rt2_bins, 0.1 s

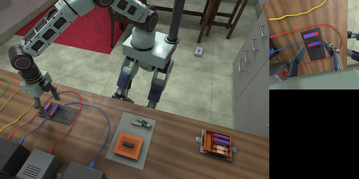R 595 -184 910, 1 0 -100, -98 -21 -1, 81. Base. Camera 807 365 1582, -55 -30 -78, -48 88 1

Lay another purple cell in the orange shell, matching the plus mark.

0 128 128 125 128 128 128 106 128 128 128
